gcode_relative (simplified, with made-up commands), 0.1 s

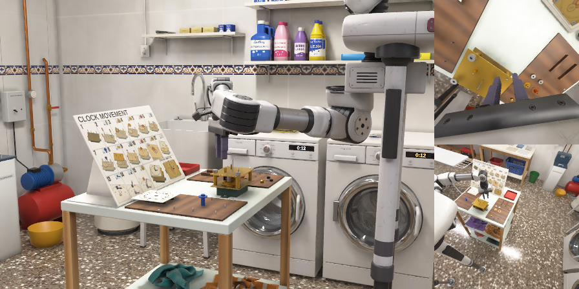R 652 -46 110, 0 -1 -100, 75 -66 1, 25. Base. Camera 53 1456 403, 37 -91 -16, -93 -38 0

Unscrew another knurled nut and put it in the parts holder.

G91 G1 X-3.3 Y22.3 Z-0.4 A0.2 B0.1 C-8.7 S25.0
